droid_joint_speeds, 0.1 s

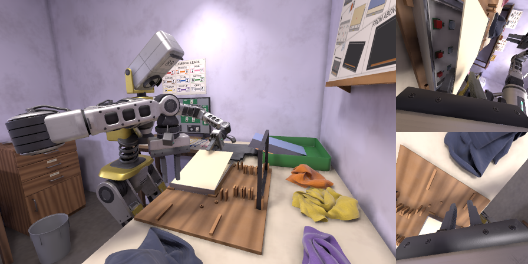R joints 88 83 -78 129 -84 97 -82, 317 -321 164, 0 0 -100, -78 -62 0, 26. L joints 57 71 -78 108 138 -66 -3, 317 169 88, -29 -82 -48, -12 -47 87, 32. Torso joints 357. Base. Camera 551 -804 401, -28 94 -20, 96 28 -4

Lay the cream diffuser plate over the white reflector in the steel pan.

[0.00, 0.01, 0.00, 0.00, 0.00, 0.00, 0.00, 0.77, 0.17, 0.01, -0.04, 0.24, -0.51, 0.08, 0.45, 0.57, 0.000, 0.000, 0.000, 0.00]
